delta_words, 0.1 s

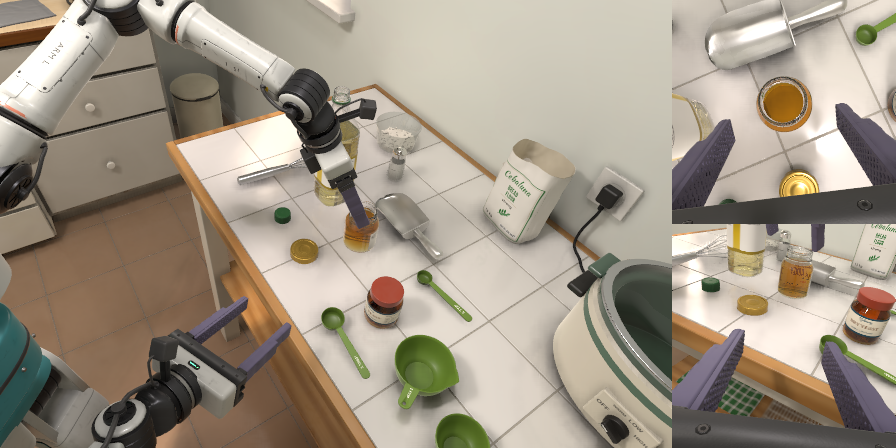R -72 645 393, 51 30 81, 85 -1 -53, 77. L 75 595 630, 37 92 12, 31 0 -95, 100. Camera 721, 5 72 69, 100 -7 0

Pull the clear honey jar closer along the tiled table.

L right 3 down 6 away 1 tipaway 0
